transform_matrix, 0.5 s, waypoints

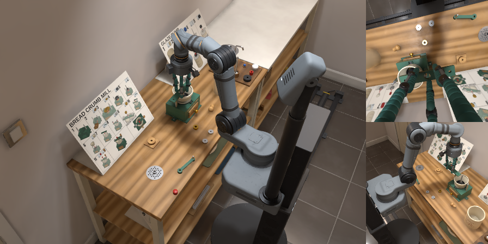R 519 -117 219, 0 -1 -100, -50 86 0, 44. Base. Camera -157 994 1423, 35 -58 -74, -86 -52 0
matrix: -0.864 -0.503 0.000 0.519 -0.503 0.864 -0.006 -0.117 0.003 -0.005 -1.000 0.219; gripper: 0.044
base: 0.000 0.000 0.000

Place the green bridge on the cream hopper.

matrix: -0.869 -0.495 0.003 0.551 -0.495 0.869 -0.013 -0.194 0.004 -0.013 -1.000 0.232; gripper: 0.034
